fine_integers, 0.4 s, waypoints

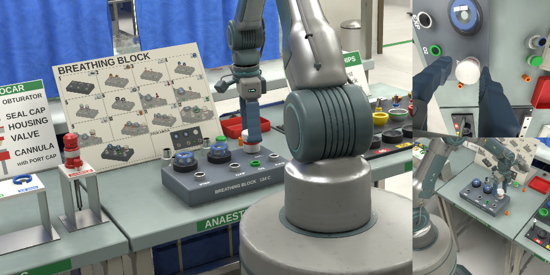R 561 -82 94, 0 0 -100, 98 -21 0, 57. Base. Camera -941 559 673, 89 -31 -34, -35 -93 -6
56149,-8151,9398,-24459,-19690,30,5711,0,0,0

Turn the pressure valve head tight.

55609,-5898,9384,-13078,-28516,-99,5711,-7,-5,-4
